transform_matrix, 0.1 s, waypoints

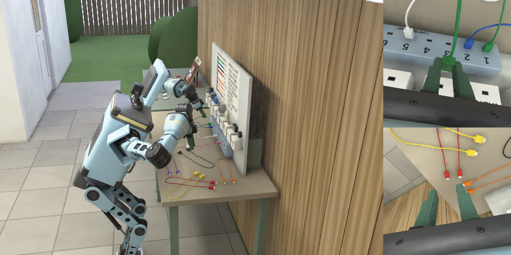R 405 -322 252, 20 -6 -98, 30 95 1, 30. L 583 301 167, 50 -2 -86, 5 100 0, 19. Base. Camera 134 -2100 1160, 14 90 -41, 99 -15 0
right matrix: -0.932 0.301 0.200 0.405 0.296 0.954 -0.057 -0.322 -0.208 0.006 -0.978 0.252; gripper: 0.030
left matrix: -0.862 0.053 0.504 0.583 0.048 0.999 -0.023 0.301 -0.504 0.004 -0.864 0.167; gripper: 0.019
base: 0.000 0.000 0.000

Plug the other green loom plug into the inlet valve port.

right matrix: -0.931 0.303 0.204 0.405 0.297 0.953 -0.059 -0.322 -0.212 0.006 -0.977 0.251
left matrix: -0.861 0.071 0.503 0.594 0.063 0.997 -0.033 0.366 -0.504 0.003 -0.864 0.185; gripper: 0.000
